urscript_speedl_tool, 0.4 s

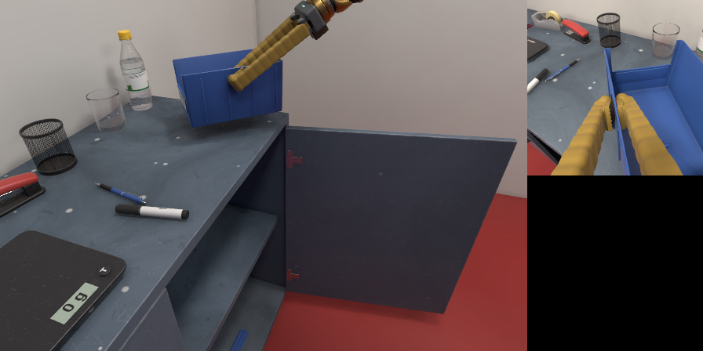R -68 265 773, -80 57 -20, -28 -5 96, 2. Camera 1213, -2 57 82, 100 4 0

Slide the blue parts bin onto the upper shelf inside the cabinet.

speedl(in_tool([-0.056, -0.144, -0.101, -0.15, 0.01, 0.02]), a=5)
rq_move(255)
